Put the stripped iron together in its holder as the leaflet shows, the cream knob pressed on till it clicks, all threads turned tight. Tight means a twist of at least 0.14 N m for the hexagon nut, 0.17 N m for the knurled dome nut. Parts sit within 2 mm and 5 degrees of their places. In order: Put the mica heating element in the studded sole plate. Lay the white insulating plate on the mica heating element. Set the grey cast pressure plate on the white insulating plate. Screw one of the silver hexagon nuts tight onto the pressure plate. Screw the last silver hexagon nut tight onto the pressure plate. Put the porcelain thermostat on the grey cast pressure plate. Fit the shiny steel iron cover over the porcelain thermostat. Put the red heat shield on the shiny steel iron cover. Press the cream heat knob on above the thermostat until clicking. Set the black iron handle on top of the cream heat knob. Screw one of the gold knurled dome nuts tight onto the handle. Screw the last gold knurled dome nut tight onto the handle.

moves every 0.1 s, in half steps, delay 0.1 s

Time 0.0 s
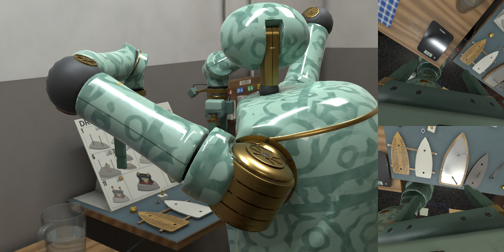C512 R522584576500600501531499595110e587501564 L467575501500600500531500595110e456523429

hold
R502494498 L502494498
R502480498e504484501 L502480498e510472497
R502464498e506466503 L502464498e519450497
R504450499e506454503 L504448499e523438497
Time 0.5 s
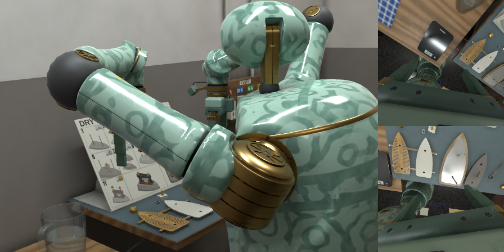C512 R521582576500600501531499595110e587500564 L467572501500600500531500595110e457521429

R504444499500500502500e506454499 L504442499500500502500e523440497
R500448500e504456501 L500448500e521446497
R498456500500500500500e501458504 L500456500e516452498
R498458500e499460506 L498460500e514456498
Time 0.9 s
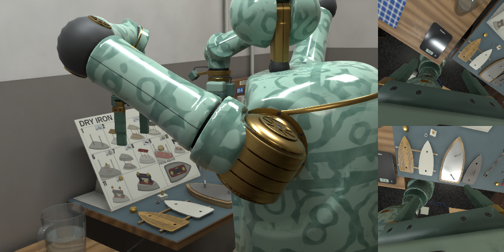C512 R522571576500600501532500595110e589490564 L468561500499600500531500595110e462508429

R500460500e499460506 L500460500e512456498
R500458500e499458506 L500460500e512454498
R500464500e497460508 L500464500e510456499
R498476500e495470509 L498476500500500498500e506468499
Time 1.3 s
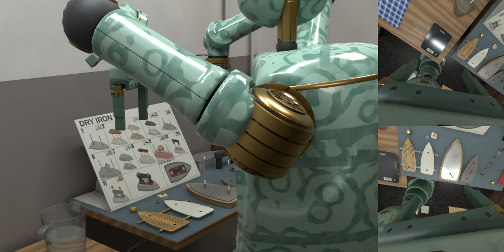C512 R522562576500600501531499595110e588482565 L468553501499600500531500595110e465499428

Re497488508 L498492500e502486500
hold
hold
hold
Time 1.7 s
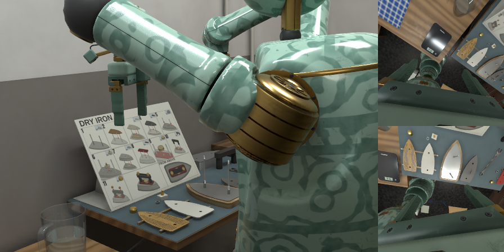C512 R521561576500600501531499595110e588478567 L467551501500600500531500595110e466495428

hold
B500499499
B499494495
B497486489
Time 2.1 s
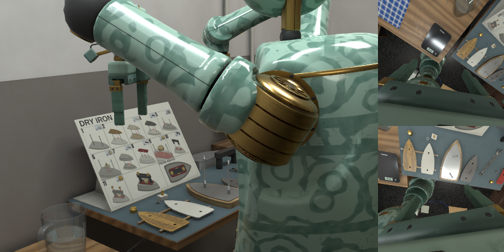C512 R522560576500600501532499595110e588478567 L467551501500600500531500595110e466495429

B494478482
B492471477
B491465472
B491461469
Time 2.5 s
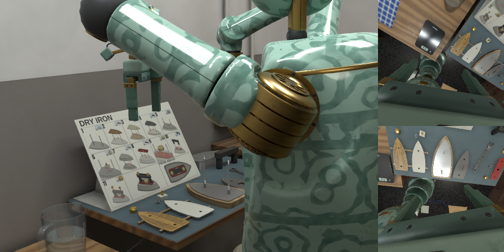C512 R534560587500600501537499593110e598478573 L476551515500600500536500593110e469495440

B490459468
B490459468
B490461469
B491465472
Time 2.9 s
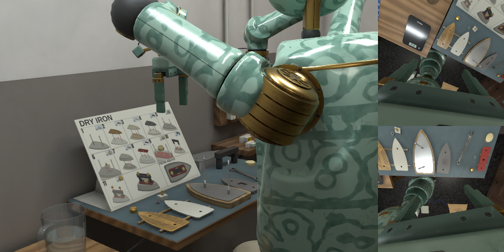C512 R556560604500600501545499589110e618478583 L491551537500600500545500589110e478495463

B492470476
R498498496500500498500 B494477482
B496485488
R498498496 L498500496 B499493494
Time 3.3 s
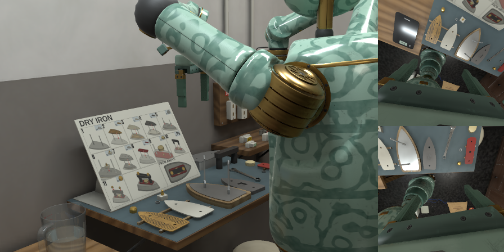C512 R573561614501600500551500586110e634478590 L504551552500600500550500586110e486495480

B501495498
B502490501
B504481501
B506472501
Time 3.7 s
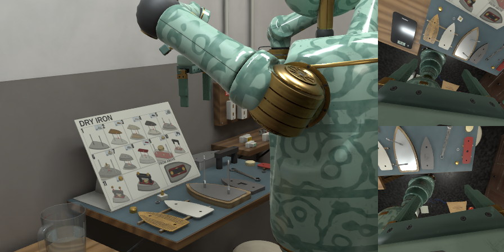C512 R574560616501600501551499586110e637478592 L505551554500600501551499586110e488495484

B508464501
B509458501
B510453501
B510449501
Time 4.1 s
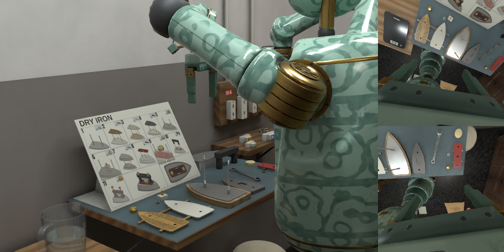C512 R579560632501600501551499586110e641478606 L510551570500600500551500586110e492495497

B511446502
B512445502
B512445502
B511446501
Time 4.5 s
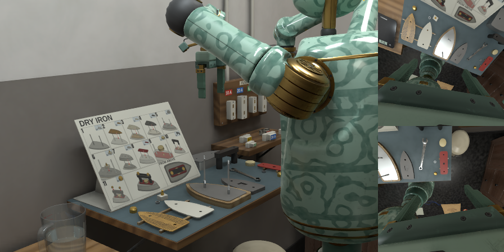C512 R586560654501600500551499586110e648478628 L517551591500600500550500587110e500495518

B511448501
B510452501
B509457501
B507463501
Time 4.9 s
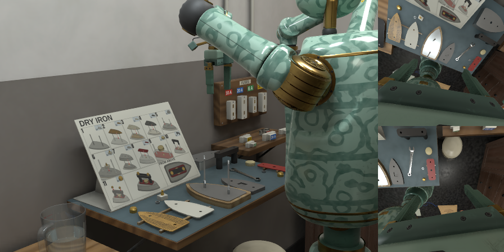C512 R593561674501600500550499586110e654478649 L524551612500600500550500587110e507495539

B506471501
B505479501
B503487500
hold
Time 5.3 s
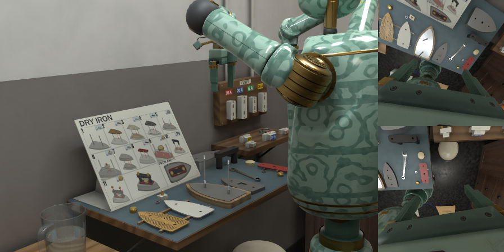C512 R596560685501600500550499586110e658478662 L528551622500600500550500587110e511495551

hold
hold
hold
hold
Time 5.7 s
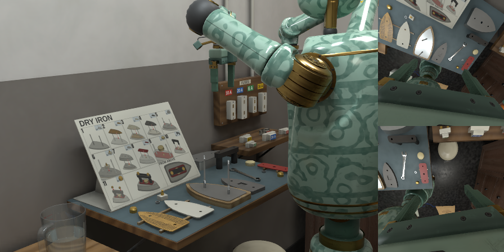C512 R596560685501600501550499586110e659478663 L528551622500600500550500587110e511495552

hold
hold
hold
E504500
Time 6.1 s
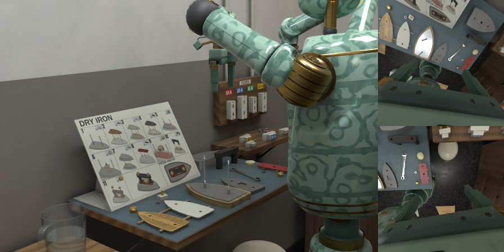C512 R596560685501600500550499586110e659478663 L528551623500600500550500587110e511495552

E521501
E549502
E584503
E615504
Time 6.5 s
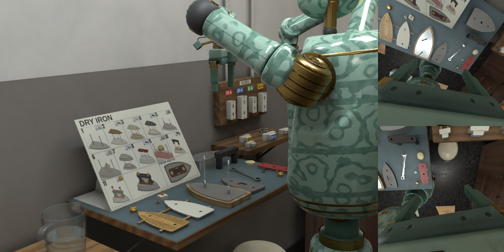C512 R596560686501600500550499586110e659478663 L528551623500600500550500587110e511495552

E638505
E648506
E645506
E628505
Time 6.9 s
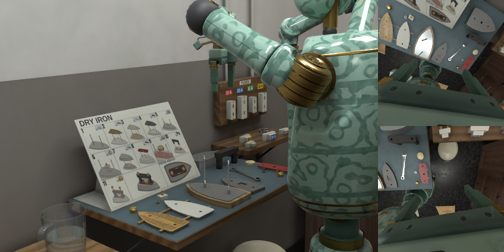C512 R596560686501600500550499586110e659478663 L528551623500600500550500587110e511495552

E600504
E564502
hold
hold
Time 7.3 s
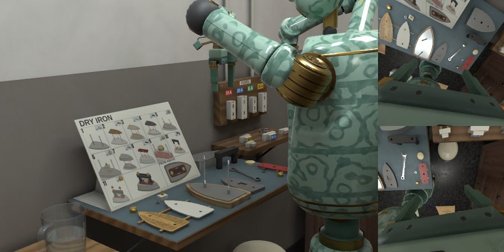C512 R596560685501600500550499586110e659478663 L528551623500600500550500587110e511495552

hold
hold
hold
hold
L492512486
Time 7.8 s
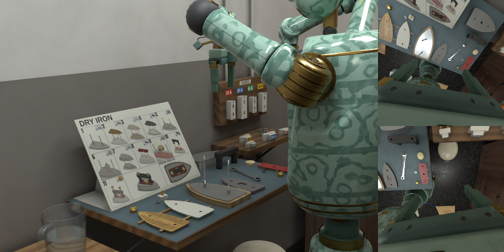C512 R596560686501600500550499586110e659478663 L528551623500600500550500587110e511495552

L482528469500502500500
L470546448500504500500
L463558436500504500496
L458566427500504500500
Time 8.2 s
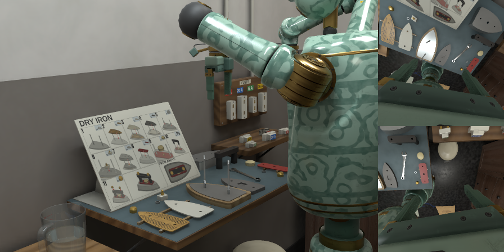C512 R596560686501600500550499586110e659478663 L523558615500600500551500586107e506497547

L457566426499506498500
L455566427500506500500
L456568428500504500497
L458568427498504501500
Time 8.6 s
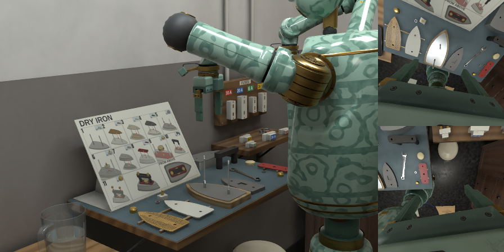C512 R596560686501600500550499586110e659478663 L514572600500600501555499584103e497504533

L458566427498504501500
L458566427500506500500
L456566428500506500496
L455568427
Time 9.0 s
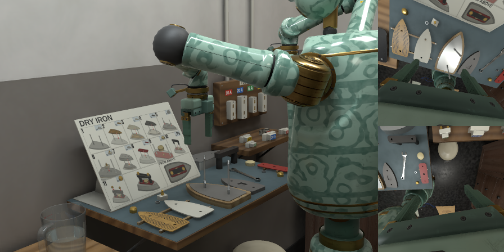C512 R596560686501600500550499586110e659478663 L505587585500600501558499582099e492511518

L456568428498504501500
L458568427500506500500
L458566427500506500497
L457566426500504500500
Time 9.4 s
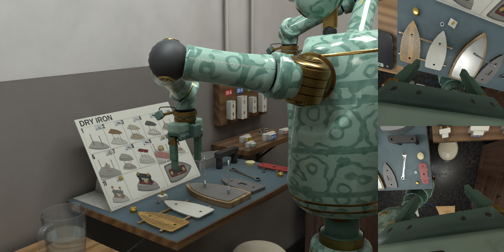C512 R596560686501600500550499586110e659478663 L496601570500600501561499580096e490519504

L456566428498504501500
L456568428498504501500
L457566430500504500497
L460562435500504500500
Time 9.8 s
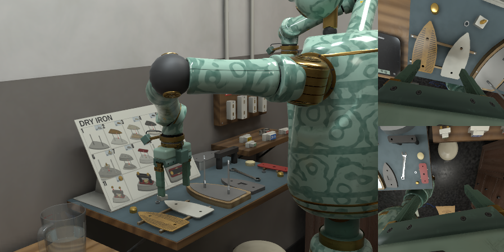C512 R596560685501600500550499586110e659478663 L486616555500600500563500578093e491526492

L467556443500504500500
L480548465
L491536484
L498520497
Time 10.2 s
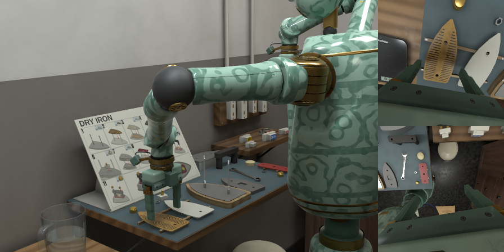C512 R596560685501600500550499586110e659478663 L481627545501600500565499576093e493532486

hold
hold
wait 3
L502508499501502502500
L504516495
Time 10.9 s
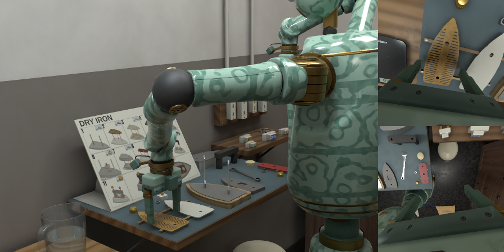C512 R596560685501600500550499586110e659478663 L480629545501600500565500576093e493533486

L504516495
L502512499
hold
hold
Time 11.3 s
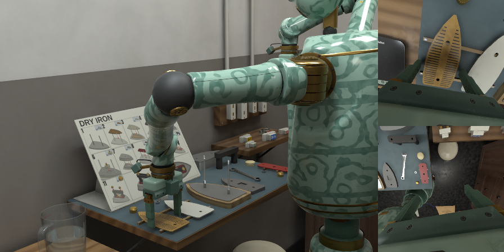C512 R596560685501600500550499586110e659478663 L481632544500600500565500576093e493535486

hold
L501498497498500501495
hold
L500500500
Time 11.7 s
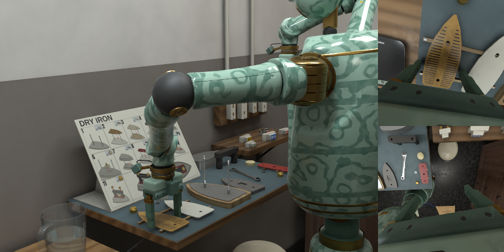C512 R596560685501600500550499586110e659478663 L481632544500600500565500576093e493535487

hold
hold
L500498500500500500495
hold
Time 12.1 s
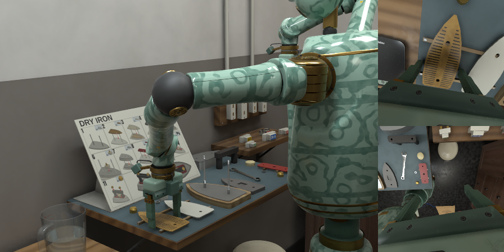C512 R596560685501600500550499586110e659478663 L481632544500600500565501576083e493535487

L500500500500500500495
L502500499
L502500499500500500495
hold
hold
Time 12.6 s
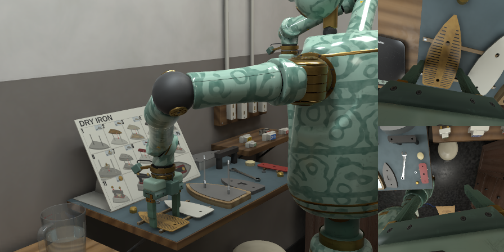C512 R596560685501600500550499586110e659478663 L481632544500600500565501576080e493535487

L500500500
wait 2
L501478502
L506454506
L522438529
L538432554
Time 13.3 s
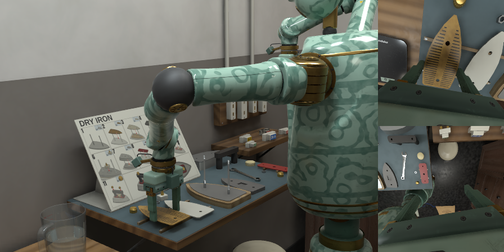C512 R596560685501600500550499586110e659478663 L482626545499600500565500576080e493533486

L547430570
L550430575
L552432574
L553432571
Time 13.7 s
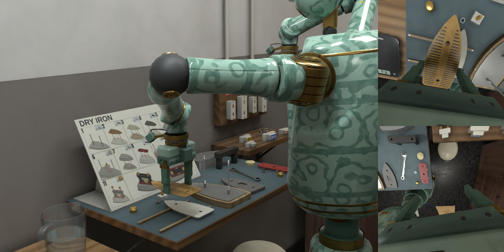C512 R596560686501600500550499586110e659478663 L491612560499600500565501576080e491526493

L549436569
L545444562
L533456548
L523470531
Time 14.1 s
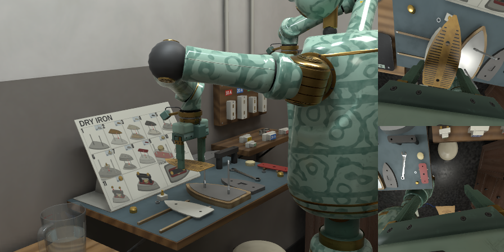C512 R596560686501600500550499586110e659478663 L501599574499600500565501576080e490519506

L511484515
hold
hold
hold
hold
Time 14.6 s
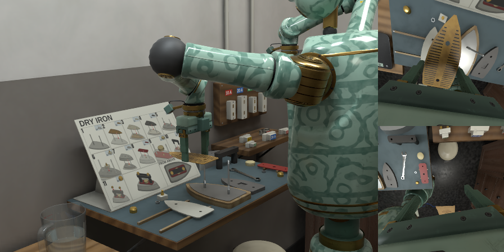C512 R596560685501600500550499586110e659478663 L503596576500600500565500576080e490517510

L514502513
L533504529
L551508549499502503500
L566510561
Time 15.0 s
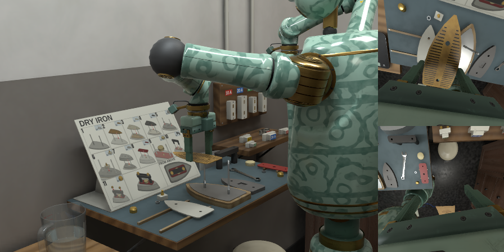C512 R596560685501600501550499586110e659478663 L507597580499600500565501576080e490518513

L565510560
L554508549
L537510532
L522512517
